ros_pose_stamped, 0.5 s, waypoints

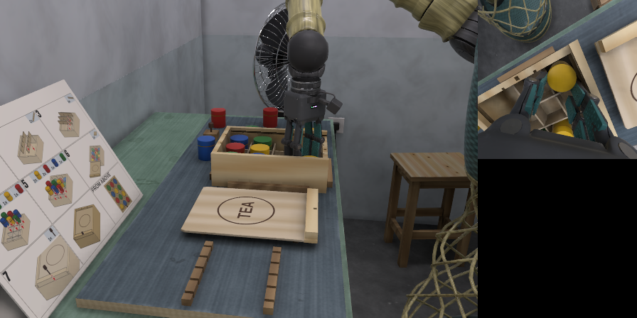R 564 -97 86, 0 0 -100, 89 45 0, 45. Base. Camera 857 827 469, -14 -91 -38, -99 16 -1
pose: {position: {x: 0.5643, y: -0.0974, z: 0.0862}, orientation: {x: -0.525, y: -0.851, z: 0.001, w: 0.001}}
gripper: {position: 0.0448}
base: {forward: 0.0000, left: 0.0000, turn_left: 0.000}

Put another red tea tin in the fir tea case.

pose: {position: {x: 0.5646, y: -0.0974, z: 0.0856}, orientation: {x: -0.526, y: -0.851, z: 0.001, w: 0.001}}
gripper: {position: 0.0598}
base: {forward: 0.0003, left: 0.0001, turn_left: 0.001}
